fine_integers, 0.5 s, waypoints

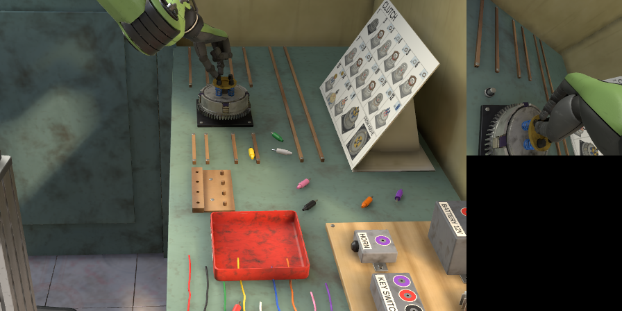R 386 -497 112, -15 -30 -94, 84 -54 4, 0, tips 17 37 123, 16 58 125, 6 43 69, -10 42 62. Base. Camera -1140 -619 814, 85 4 -53, 7 -100 3
38644,-49711,11211,25586,13950,-4097,0,1664,3695,12334,1596,5757,12503,641,4277,6894,-995,4208,6151,0,0,0

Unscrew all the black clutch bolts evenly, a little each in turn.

37236,-50353,12140,30995,881,-920,663,1511,3105,12470,1533,6248,12558,644,4325,7412,-995,4050,6546,-1,0,-4
